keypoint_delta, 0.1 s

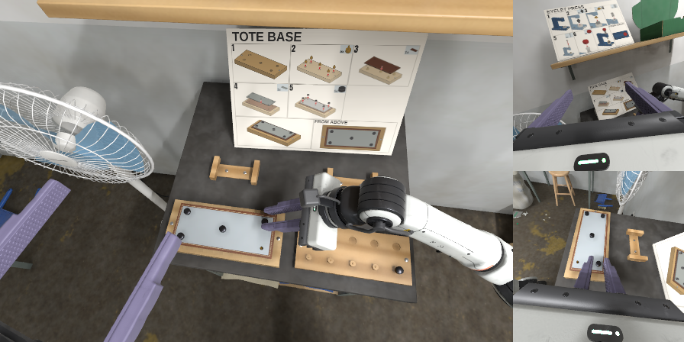R -17 603 165, -65 75 12, 18 0 98, 25. L -170 267 76, 39 7 92, 92 7 -40, 128. Base. Camera 691, -7 90 42, 100 8 0

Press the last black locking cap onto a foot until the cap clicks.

R541493488501500488498501497 L500500500 B500500500
